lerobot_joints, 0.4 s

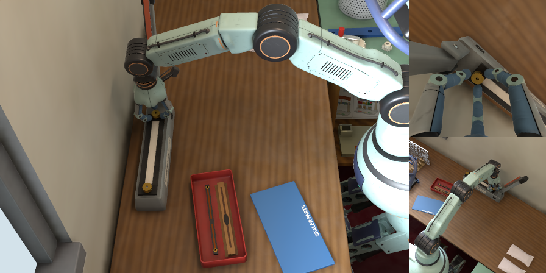R joints 2 41 58 -8 68 -102, 621 -53 91, 1 -14 -99, -22 96 -14, 30, tips 0 -23 146, 20 12 147, -20 12 147. Torso joints 165. Base. Camera 287 1017 1317, 12 -62 -77, -99 -9 -8
{"j1.pos": 1.7, "j2.pos": 41.5, "j3.pos": 58.4, "j4.pos": -8.3, "j5.pos": 68.4, "j6.pos": -101.6, "grip.pos": 21, "thumb_x.pos": 0.0, "thumb_y.pos": -23.1, "thumb_z.pos": 146.5, "index_x.pos": 20.0, "index_y.pos": 11.7, "index_z.pos": 146.7, "middle_x.pos": -19.9, "middle_y.pos": 11.6, "middle_z.pos": 146.7, "t1.pos": 164.9, "forward.pos": 0.0, "left.pos": 0.0, "turn_left.pos": 0.0}

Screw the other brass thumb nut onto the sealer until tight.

{"j1.pos": 1.7, "j2.pos": 41.8, "j3.pos": 58.2, "j4.pos": -8.1, "j5.pos": 68.4, "j6.pos": -91.4, "grip.pos": 12, "thumb_x.pos": 0.0, "thumb_y.pos": -20.7, "thumb_z.pos": 146.7, "index_x.pos": 13.7, "index_y.pos": 7.7, "index_z.pos": 146.8, "middle_x.pos": -11.5, "middle_y.pos": 6.6, "middle_z.pos": 146.9, "t1.pos": 164.9, "forward.pos": 0.0, "left.pos": 0.0, "turn_left.pos": 0.0}
